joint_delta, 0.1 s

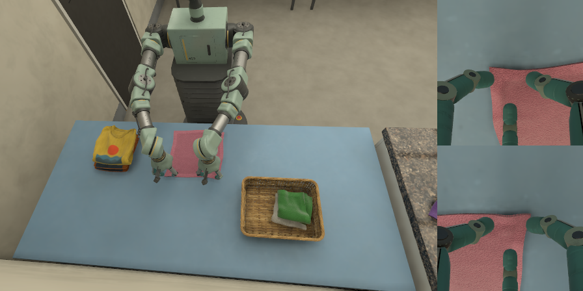R joints 97 1 -125 31 -84 94 -64, 675 -107 857, 1 0 -100, -50 -87 0, 42, tips 0 -29 146, 25 15 146, -25 15 146. L joints 95 0 -115 29 -96 98 -70, 674 95 856, 0 0 -100, 41 -91 0, 42, tips 0 29 147, 25 -15 147, -25 -15 147. Torso joints 280. Base. Camera 1082 226 1835, -49 -10 -87, -8 99 -7

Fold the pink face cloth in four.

R457469495413501512458499t500500500i500500500m500501500 L461463495405502502434501t500500500i500500500m499500500
